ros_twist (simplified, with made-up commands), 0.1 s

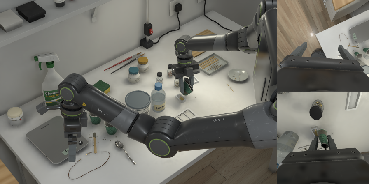R 336 -517 50, -10 28 -95, -90 -44 -3, 32. L 689 96 338, 11 14 -98, 28 -96 -10, 110. Camera 373 1011 1386, 9 -74 -66, -100 -10 -2

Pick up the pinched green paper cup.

right_twist: {linear: {x: 0.142, y: -0.039, z: -0.013}, angular: {x: -0.41, y: -0.36, z: 0.41}}
right_gripper: {position: 0.030}
left_twist: {linear: {x: 0.000, y: 0.000, z: 0.000}, angular: {x: 0.00, y: 0.00, z: 0.00}}
left_gripper: {position: 0.110}
